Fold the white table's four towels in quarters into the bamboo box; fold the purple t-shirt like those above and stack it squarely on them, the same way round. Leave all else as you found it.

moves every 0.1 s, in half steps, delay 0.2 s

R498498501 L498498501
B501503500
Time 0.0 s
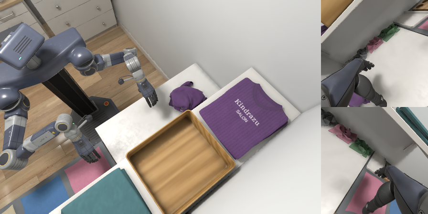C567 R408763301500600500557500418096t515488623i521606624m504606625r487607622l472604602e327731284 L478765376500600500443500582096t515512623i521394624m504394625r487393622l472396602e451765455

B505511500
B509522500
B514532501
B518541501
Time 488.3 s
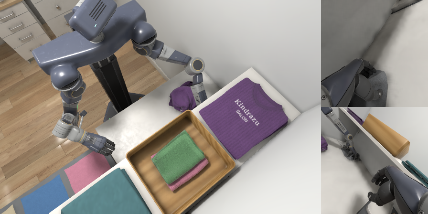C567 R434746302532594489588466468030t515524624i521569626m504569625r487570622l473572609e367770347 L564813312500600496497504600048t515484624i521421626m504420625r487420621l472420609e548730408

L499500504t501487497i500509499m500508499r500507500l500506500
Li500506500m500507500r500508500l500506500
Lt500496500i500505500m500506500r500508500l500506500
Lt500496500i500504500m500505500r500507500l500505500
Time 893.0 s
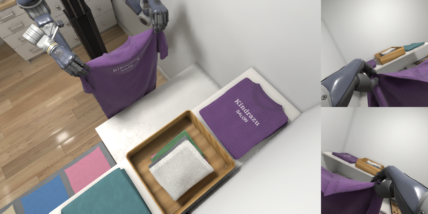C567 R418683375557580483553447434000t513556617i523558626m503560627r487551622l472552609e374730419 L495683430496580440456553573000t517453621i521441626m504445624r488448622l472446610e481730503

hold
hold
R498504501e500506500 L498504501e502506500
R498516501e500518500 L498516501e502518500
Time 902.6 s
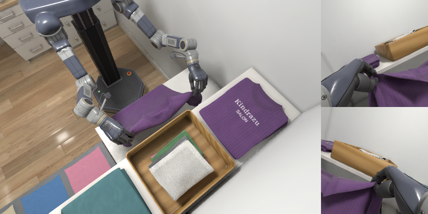C567 R465717308558579483553447434000t513556617i523558626m503560627r487551622l472552609e396740388 L543717362496580440456553573000t517453621i521441626m504445624r488448622l472446610e499739463

R498476500 L498474501
R498478501498500500500 L498478501
R498482501 L498482501500500498500
R500486502 L498486501
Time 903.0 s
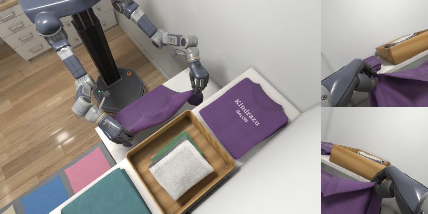C567 R465712308558579483553447434000t513556617i523558626m503560627r487551622l472552609e397736386 L543712362496580440456553573000t517453621i521441626m504445624r488448622l472446610e501735462

R499490504 L498492501
L500494502
L500496502
R498498501
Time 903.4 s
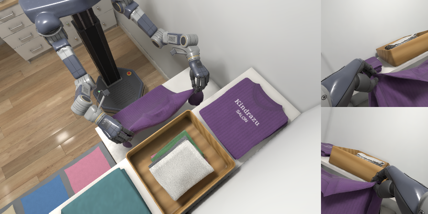C567 R466710308558579483553447434000t513556617i523558626m503560627r487551622l472552609e397735386 L543710362497580440457553573000t517453621i521441626m504445624r488448622l472446610e501734461

hold
hold
hold
hold
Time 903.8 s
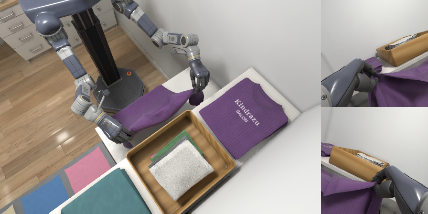C567 R466710308558579483553447434000t513556617i523558626m503560627r487551622l472552609e397735385 L543710362497580440457553573000t517453621i521441626m504445624r488448622l472446610e501734461

hold
hold
hold
hold
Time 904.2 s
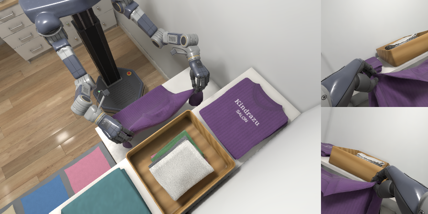C567 R466710308558579483553447434000t513556617i523558626m503560627r487551622l472552609e397735385 L543710362497580440457553573000t517453621i521441626m504445624r488448622l472446610e501734461

hold
hold
hold
hold
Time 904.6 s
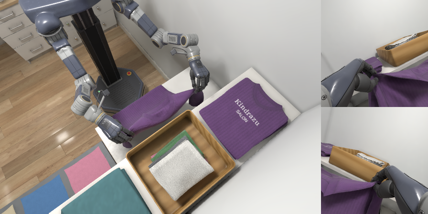C567 R466710308558579483553447434000t513556617i523558626m503560627r487551622l472552609e397735385 L543710362497580440457553573000t517453621i521441626m504445624r488448622l472446610e501734461

hold
hold
hold
hold
hold
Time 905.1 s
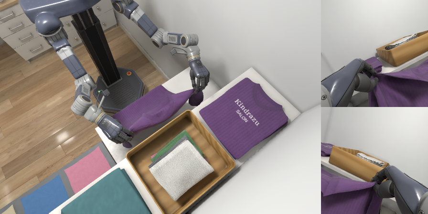C567 R466710308558579483553447434000t513556617i523558626m503560627r487551622l472552609e397735385 L543710362497580440457553573000t517453621i521441626m504445624r488448622l472446610e501734461

hold
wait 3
R498504501 L498504501
R498512501 L496512501502500500500
R496524501501500502500 L496524501
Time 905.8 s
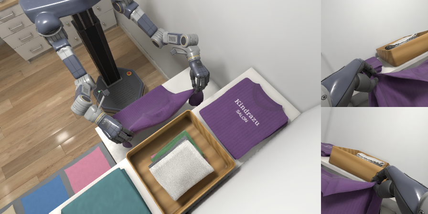C567 R466710308558579483553447434000t513556617i523558626m503560627r487551622l472552609e397735386 L543710362497580440457553573000t517453621i521441626m504445624r488448622l472446610e501734461

R496532499 L494534501502500500500e498514508
R496542499501500502500 L494542499504500501500
R496548499501502502500 L496546499
R494548499501502504500 L494548501504498501500
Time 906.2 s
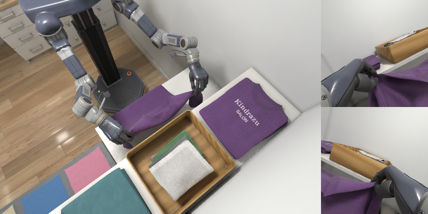C567 R465717307557580484554448434000t513556617i523558626m503560627r487551622l472552609e396739387 L542717361496581441456552574000t517453621i521441626m504445624r488448622l472446610e500737463

R494546499 L494546501
R494544499501500502500 L494544499504500501500
R496544501503502505500 L496546499504500501500
R496544501 L496544501504500499500
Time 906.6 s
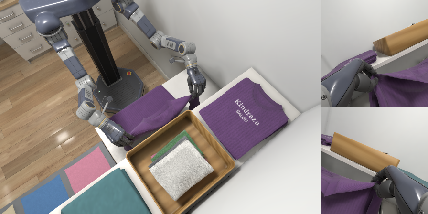C567 R464728306555582484555450433000t513556617i523558626m503560627r487551622l472552609e394744389 L542728361496582443455549575000t517453621i521441626m504445624r488448622l472446610e498742464

R498542501501500502500 L494544501
R495540503503500505500 L493538502504498501500
R493538504503500505500 L492538506505498503500
R487538511503500503500 L487536511505500503500
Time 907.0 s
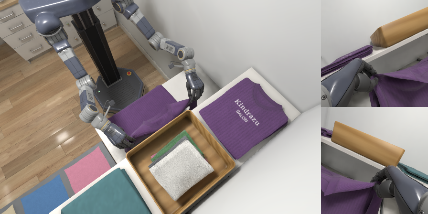C567 R464737306553583485555452432000t513556617i523558626m503560627r487551622l472552609e393746391 L541737361496584445455547576000t517453621i521441626m504445624r488448622l472446610e496745465

R483536520505500503500 L483536520505500503500
R479534528505500503500 L479534528505500503500
R476532531505500505500 L476534531505500503500
R475534533505500505500 L475534533506500501500
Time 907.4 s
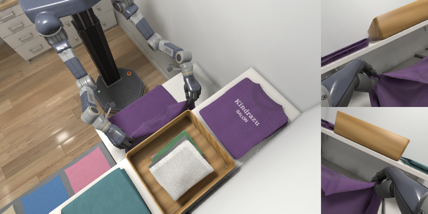C567 R461746309550586488557457430000t513556617i523558626m503560627r487551622l472552609e391752395 L538747364494586449453542578000t517453621i521441626m504445624r488448622l472446610e492751469

R475534533505500503500 L475534533506500501500
R478534532503500503500 L476532531505500503500
R478532530503500503500 L478532530
R478532530 L478534530
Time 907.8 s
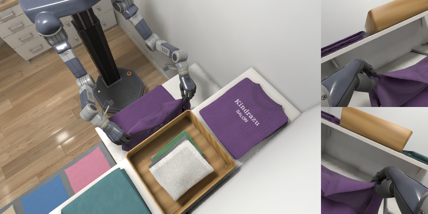C567 R456754316547588491558461428000t513556617i523558626m503560627r487551622l472552609e387759401 L533754370493588453452538579000t517453621i521441626m504445624r488448622l472446610e488758474

R479532528 L478534530502502500500
R479534528 L479532528
R478534530501500502500 L479532528501500502500
R478532530 L478532530
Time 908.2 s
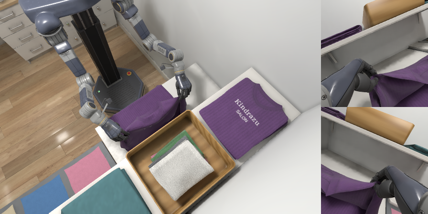C567 R452761322546588492558463428000t513556617i523558626m503560627r487551622l472552609e384763406 L529761376492588454452537580000t517453621i521441626m504445624r488448622l472446610e484763478

R478532530 L478532530502500500500
R478532530 L478532530
R478532530502500500500 L478532530
R478532530 L478530530
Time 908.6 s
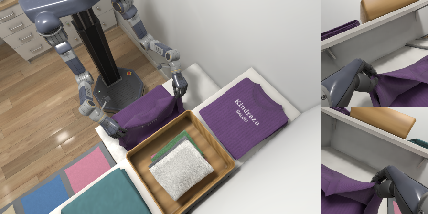C567 R446770329546589492558464427000t513556617i523558626m503560627r487551622l472552609e379770415 L524770383491589455452536580000t517453621i521441626m504445624r488448622l472446610e476769485

R476532529 L478530530501500502500
R476530529 L478532532
R478530530501498502500 L478532532502500500500
R480532532 L478530530
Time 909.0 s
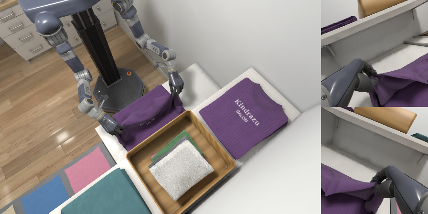C567 R442776334545589493558464427000t513556617i523558626m503560627r487551622l472552609e375773420 L519776388490589456452535580000t517453621i521441626m504445624r488448622l472446610e471772490

R478532532 L478530530
R478530532500502502500 L478532532500500498500
R478530532498502501500 L476530531501500496500
R478532532496500501500 L476530531
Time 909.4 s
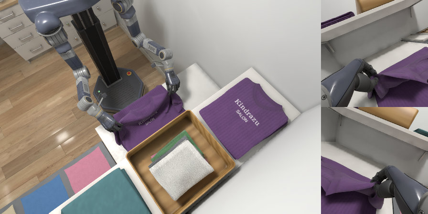C567 R437785341544589494559466427000t513556617i523558626m503560627r487551622l472552609e369776430 L514784396490589456452534581000t517453621i521441626m504445624r488448622l472446610e460776497

R478530532 L476530531501498496500
R478530532498502501500 L478530532
R478530532495502503500 L478530532501500496500
R477530534 L478528532499500496500
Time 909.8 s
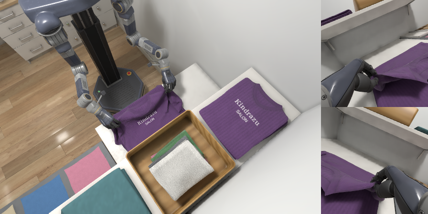C567 R432791347544589492559464428000t513556617i523558626m503560627r487551622l472552609e365777437 L509791402493590457452535580000t517453621i521441626m504445624r488448622l472446610e453777501

R477528534498502501500 L475530533499498496500
R478528532498502501500 L475530533501498496500
R477528534496500501500 L477528534501498496500
R477528534493502502500 L477528534499498494500
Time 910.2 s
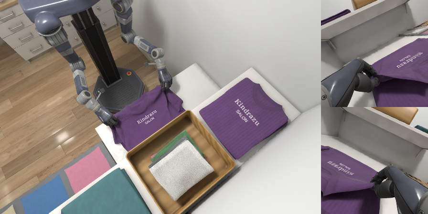C567 R427798354542590489558463427000t513556617i523558626m503560627r487551622l472552609e359777447 L505797408496590456452537580000t517453621i521441626m504445624r488448622l472446610e443777506

R477528534491504504500 L475526533498498491500
R480524532491504502500 L478522532498498491500
R483520529491502502500 L481520528500498492500
R488514522 L485514519499498494500e469490509
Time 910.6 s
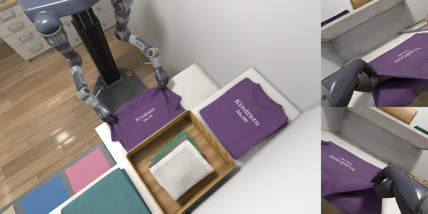C567 R422804361541590483558461428000t513556617i523558626m503560627r487551622l472552609e353776456 L500804416501590456453539579000t517453621i521441626m504445624r488448622l472446610e432776511

R493508513498500501500 L491508512
hold
hold
R500498502
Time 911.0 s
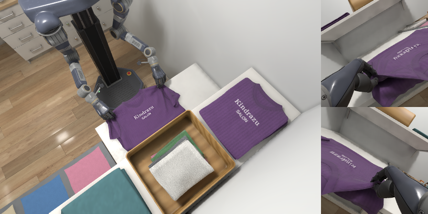C567 R419807365539589479557458430000t513556617i523558626m503560627r487551622l472552609e349774462 L496807420506589456453542578000t517453621i521441626m504445624r488448622l472446610e425773514

hold
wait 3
R500500500 L500500500
hold
hold
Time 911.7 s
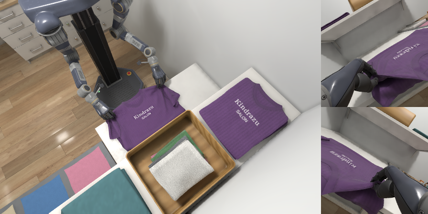C567 R420807365539589479557458430000t513556617i523558626m503560627r487551622l472552609e349774462 L496807420506590456454542578000t517453621i521441626m504445624r488448622l472446610e425773514

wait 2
R497502503t506517490i496477490m501487494 L497502503
R495504505t505514492i497479491 L497504505
R494504507t505512494i496480492m502488495 L494504507
R494504507t505511495i494483493 L494504507
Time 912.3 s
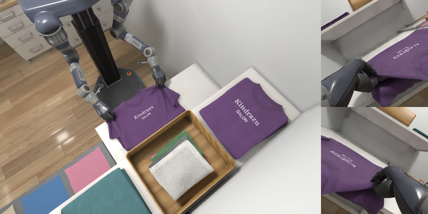C567 R419808366539589479558458430000t513556617i525557626m503560627r487551622l472552609e349774462 L496808420506590456454542578000t517453621i521441626m504445624r488448622l472446610e425773514

R495504505t504511495i494485494 L495504505
R495506505t505510495m501488494 L495504505i499516494
Rt505503499i497488495m501490495r500501500l500502500 Lt500491496i499513496m500503499r500499500l500499500
R497498503t503491504i497495498m501493497r500504500l500505500 L497500503t499502501i499507498m500500501r500496500l500496500
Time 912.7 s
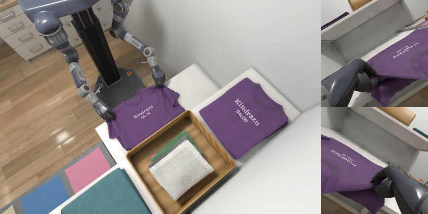C567 R418809367539589479558458430000t512556618i524556626m503561627r487551622l472552609e348773463 L495809421506590456454542578000t517453621i521441626m504445624r488448622l472446610e424773515

Rt503482506i497500499m501495498r500506500l499506500 Lt498509503i500503499m500498501r500495500l500495500
Rt503480507i497501500l500505500 L500498502t498510503i500502499
Rt505479507i498501499m501495497 Lt499509502
Rt504484503i499503499m500500498r500504500l501504500 Lt500507501i500497500m500497500r500497500l500497500
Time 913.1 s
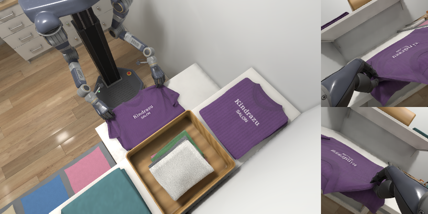C567 R418809367539589479557458430000t512548621i522557626m504560627r487555622l472558609e347773464 L495809421506590456454542578000t515459623i521443625m504444625r488444622l472442610e423773515

Rt501495501i500502500m500502500 Lt500503500
Rt499501499
Rm500502501
Rt499501499i500503500m500504500r500503500l500502500 Lt500502500i500497500m500497500r500497500l500497500
